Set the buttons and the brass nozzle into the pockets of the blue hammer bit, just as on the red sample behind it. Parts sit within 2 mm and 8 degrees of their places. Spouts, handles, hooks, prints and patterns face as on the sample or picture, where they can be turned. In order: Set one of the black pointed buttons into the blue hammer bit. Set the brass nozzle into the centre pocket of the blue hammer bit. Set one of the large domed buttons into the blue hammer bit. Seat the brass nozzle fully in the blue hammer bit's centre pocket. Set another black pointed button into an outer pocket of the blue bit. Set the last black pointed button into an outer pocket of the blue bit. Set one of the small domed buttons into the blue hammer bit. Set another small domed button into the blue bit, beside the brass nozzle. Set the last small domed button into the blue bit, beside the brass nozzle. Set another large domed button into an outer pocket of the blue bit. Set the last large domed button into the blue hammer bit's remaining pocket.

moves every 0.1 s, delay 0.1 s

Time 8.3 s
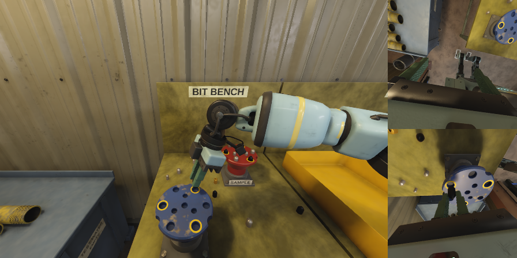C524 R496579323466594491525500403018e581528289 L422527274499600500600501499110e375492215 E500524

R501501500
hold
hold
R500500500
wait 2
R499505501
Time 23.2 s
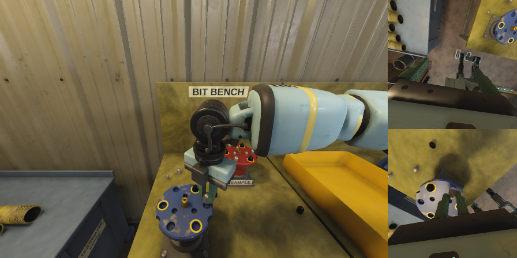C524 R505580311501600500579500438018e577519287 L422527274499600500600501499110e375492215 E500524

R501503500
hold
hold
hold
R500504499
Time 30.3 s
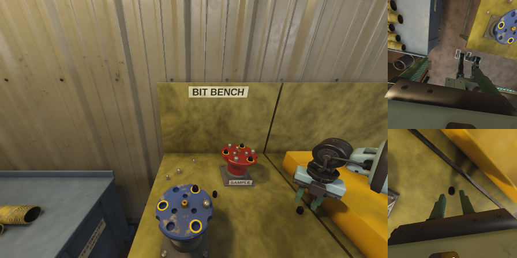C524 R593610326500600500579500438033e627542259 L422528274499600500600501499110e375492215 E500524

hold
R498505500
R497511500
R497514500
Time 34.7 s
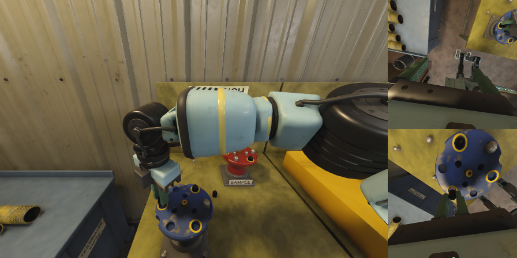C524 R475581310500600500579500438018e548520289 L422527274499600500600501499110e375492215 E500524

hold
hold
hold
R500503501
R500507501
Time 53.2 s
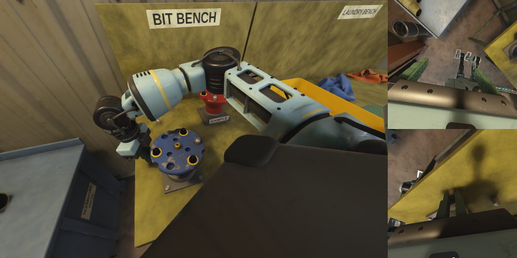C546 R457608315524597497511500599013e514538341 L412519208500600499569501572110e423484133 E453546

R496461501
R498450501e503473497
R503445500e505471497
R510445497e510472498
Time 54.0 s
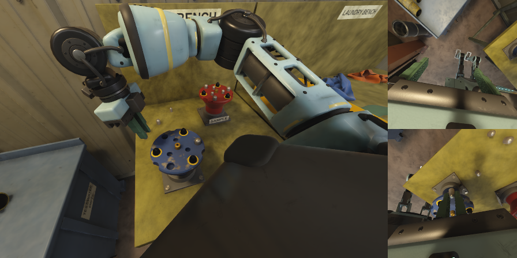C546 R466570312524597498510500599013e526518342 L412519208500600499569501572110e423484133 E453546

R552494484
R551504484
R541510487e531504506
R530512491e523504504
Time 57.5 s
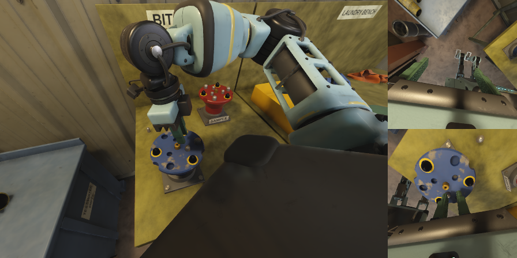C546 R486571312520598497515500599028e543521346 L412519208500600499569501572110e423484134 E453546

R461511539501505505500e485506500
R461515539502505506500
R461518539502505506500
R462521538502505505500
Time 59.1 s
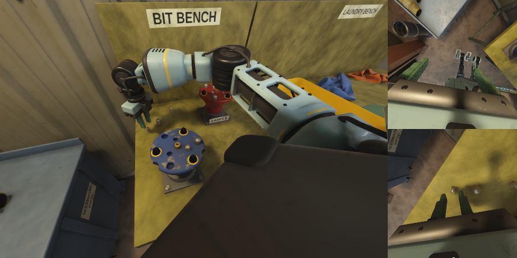C546 R445601352500600500536500593028e521538344 L412519208500600499569501572110e423484134 E453546

hold
R500506501
R500512502
R500514501
R500513501
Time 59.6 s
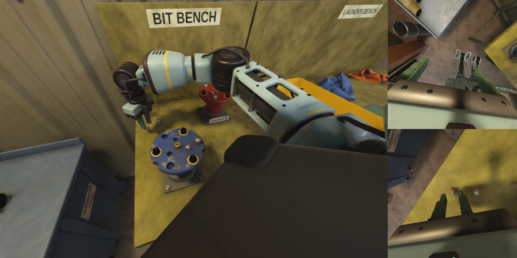C546 R445603352500600500536500593028e521539344 L412519208500600499569501572110e423484134 E453546

R500510500
R500507500
hold
hold
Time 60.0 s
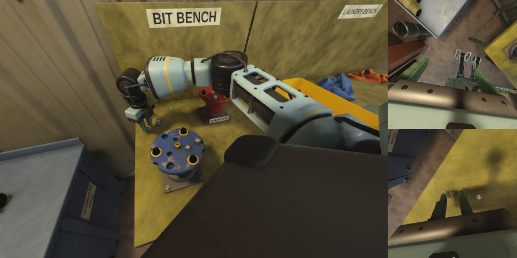C546 R445608352500600500536500593028e520541344 L412519208500600499569501572110e423484134 E453546

R500500500500500501472
hold
hold
hold
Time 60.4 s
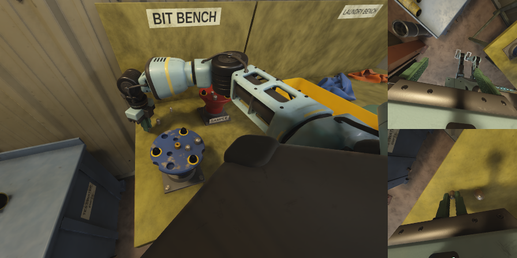C546 R445608352499600500536500593013e521541344 L412519208500600499569501572110e423484134 E453546

R500498500
R501488499500499500500
R502476498500497500500
R505463493500495500500
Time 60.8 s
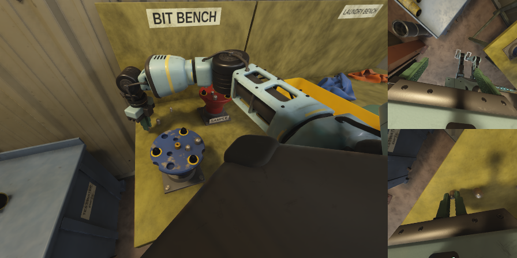C546 R446603352499600500534500594013e522539344 L412519208500600499569501572110e423484133 E453546

R509454487500494499500e510475501
R514453480500493499500e515474501
R519458473500492500500e518477502
R524465466500492500500e522483503
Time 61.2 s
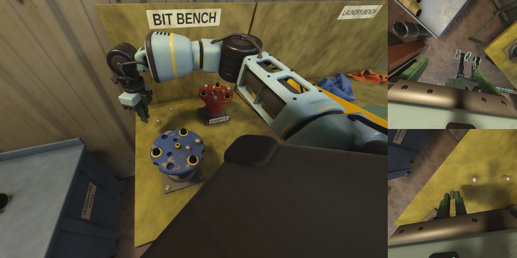C546 R450587346500600500526500597013e526532345 L412519208500600499569501572110e423484134 E453546

R526469462500492500500e521485502
R528475459499492499500e520486501
R528481457499492499500e518487500
R529485455499492500500
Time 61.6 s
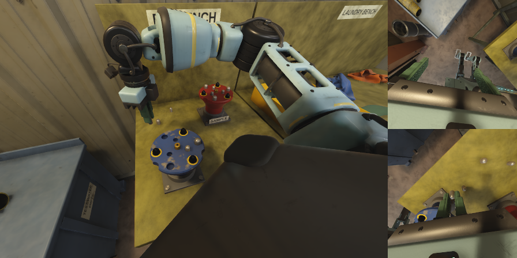C546 R461574329500600501514500599013e535525346 L412519208500600499569501572110e423484134 E453546

R530489454499493500500
R530493455500493499500
R528497456500493499500e506493499
R523501463499494499500e504494499
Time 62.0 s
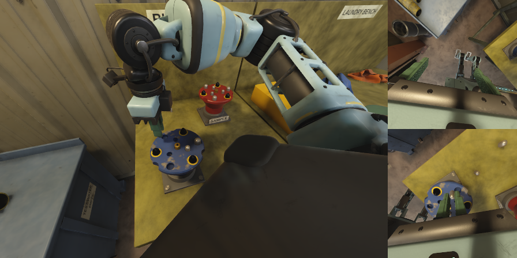C546 R474570310500600501503499600013e541521346 L412519208500600499569501572110e423484133 E453546

R517504473499496500500e502497499
R509506485
R503506494
R500504499
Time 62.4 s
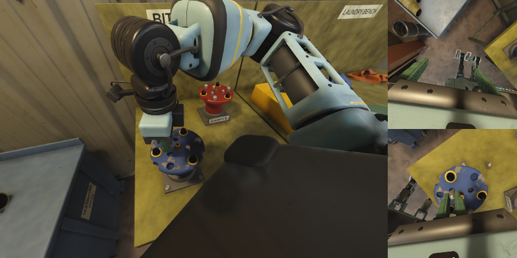C546 R480571300499600500498499600013e542519345 L412519208500600499569501572110e423484134 E453546

R500502500
R500501500
R500501500
hold
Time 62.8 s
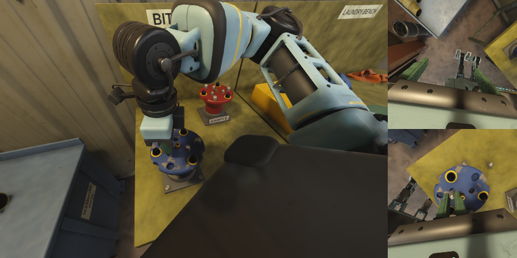C546 R480572300499600500498500600013e542520345 L412519208500600499569501572110e423484134 E453546

hold
R500504501
R499507501
R500509501
R500509500
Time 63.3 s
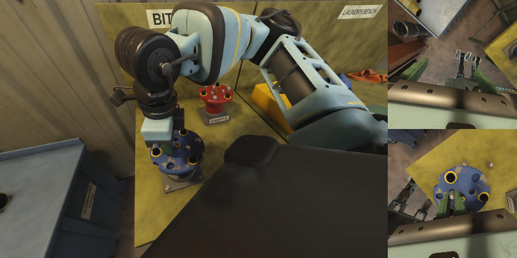C546 R480574300499600500498500600013e542522346 L412519208500600499569501572110e423484133 E453546

R500510500
R501513501
R501514501
R502514501
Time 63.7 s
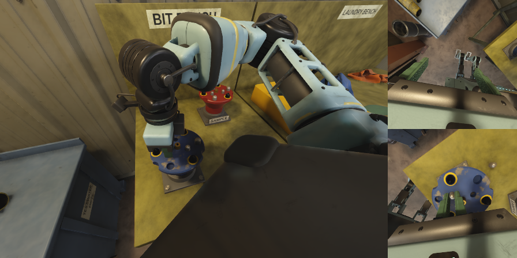C546 R480578300499600500498500600013e542524347 L412519208500600499569501572110e423484134 E453546

R502513502
hold
hold
R501507501
R500502500501499499510e497496499
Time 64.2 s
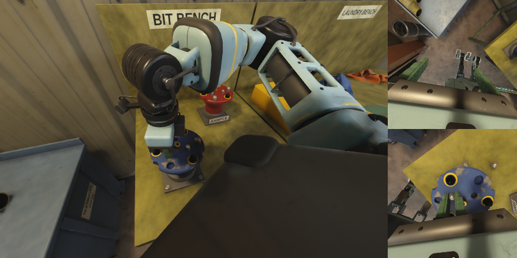C546 R480579301499600500498500600013e542524347 L412519208500600499569501572110e423484134 E453546

R500501500500499499508
hold
hold
R500500500
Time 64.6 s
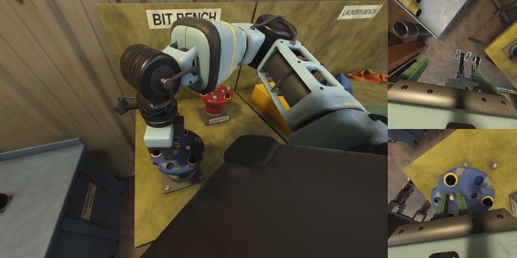C546 R480579300500600499497501600021e541523346 L412519208500600499569501572110e423484134 E453546

R500496500
R501491500
R500488500
R500489500
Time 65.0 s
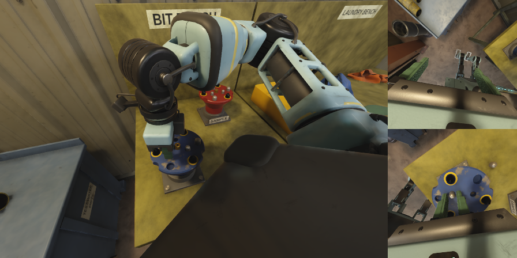C546 R480576300500600500497500600021e542523346 L412519208500600499569501572110e423484133 E453546

R500493500
hold
hold
R500500500500500500479
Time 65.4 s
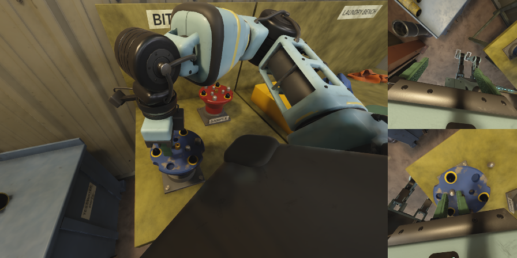C546 R480574300500600500497500600021e542521346 L412519208500600499569501572110e423484133 E453546

hold
hold
hold
R500501500
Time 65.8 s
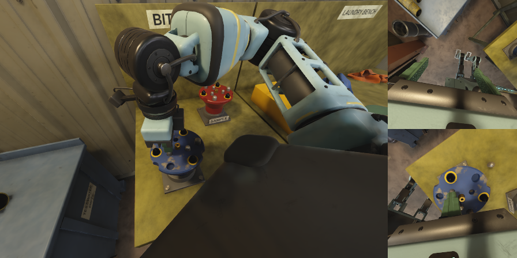C546 R480574300500600500497500600000e542521346 L412519208500600499569501572110e423484133 E453546

R500504500
R500508500
R501509501
R501510501
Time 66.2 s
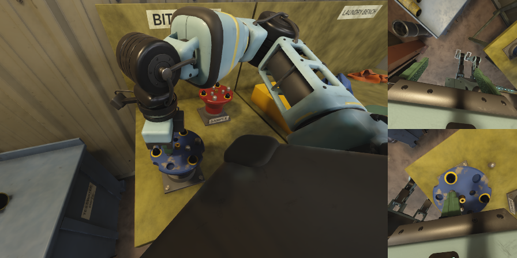C546 R480575300499600500497500600000e542522346 L412519208500600499569501572110e423484134 E453546

R501512501
R501514502
R502515502
R502516502
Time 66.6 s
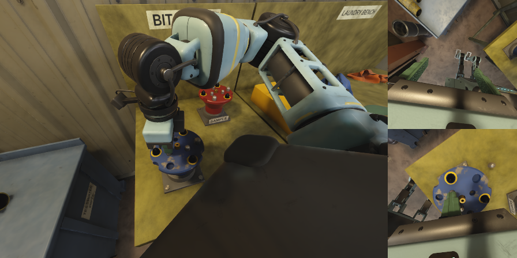C546 R480575301498600500497500600000e542523347 L412520208500600499569501572110e423484134 E453546

hold
hold
R501508501e498498499
R500500501
R500491501500501499500
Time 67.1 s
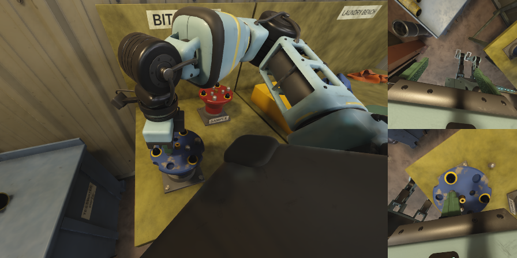C546 R480575300500600500497500600000e542521346 L412519208500600499569501572110e423484134 E453546

R499483505501503500500
R498484518501506500500
R495492533500510500528
R493501545499513500500
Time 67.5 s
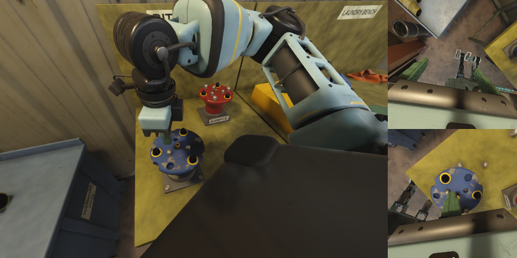C546 R479570306500600500504500600000e544520346 L412519208500600499569501572110e423484134 E453546

R492508551500514500500e514509503
R493512552500514500500e511508502
R492514551501515500500
R492516552501515500500
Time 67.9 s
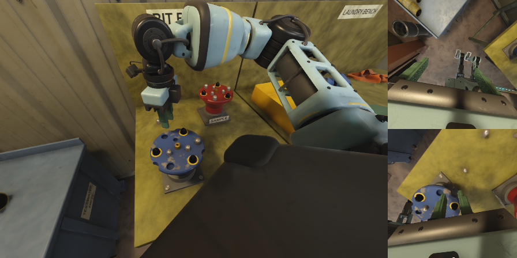C546 R476574330500600500528500596028e550525347 L412519208500600499569501572110e423484134 E453546

R492517552500514500500
R492518551500514500500
R492519550501515500500
R492520549501515500500e490507501
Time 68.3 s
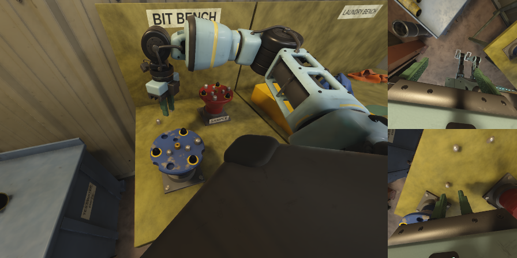C546 R473582352501600499548500588028e549530348 L412519208500600499569501572110e423484133 E453546

R491520549501515501500e486507501
R491521549501515501500e485507500
R491522547501514501500
R491522546500514500500
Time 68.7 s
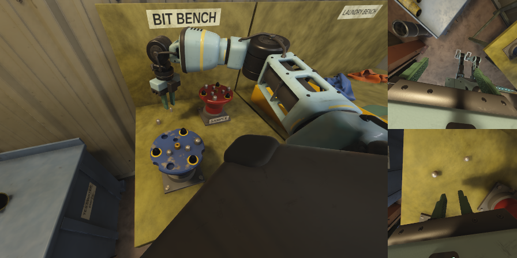C546 R469591373500600500566500575028e542534348 L412519208500600499569501572110e423484133 E453546

R491522544500514500500
R493520535501511501500
R494517525501507501500
R496511513
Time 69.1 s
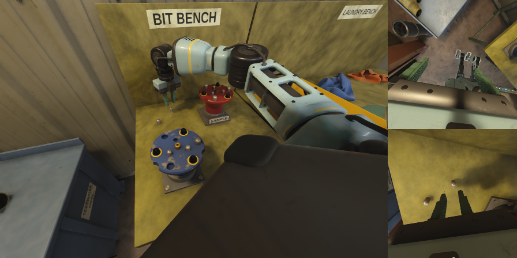C546 R467599388500600499577500563028e531539347 L412519208500600499569501572110e423484133 E453546

R497507504
R499504501501500500500
hold
hold
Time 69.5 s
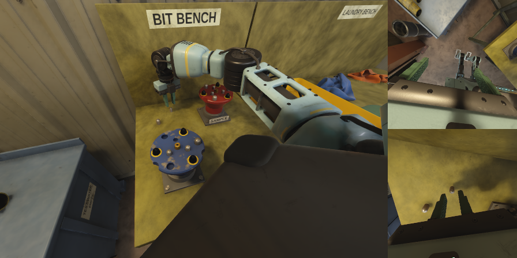C546 R467602390500600500578500563028e530540347 L412519208500600499569501572110e423484134 E453546

hold
R499506500
R499512500
R500514500
R500513500
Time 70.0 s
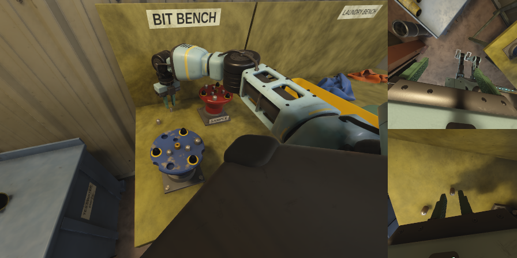C546 R466605390500600500578500563028e530541347 L412519208500600499569501572110e423484134 E453546

R500510500
R500507500
hold
hold
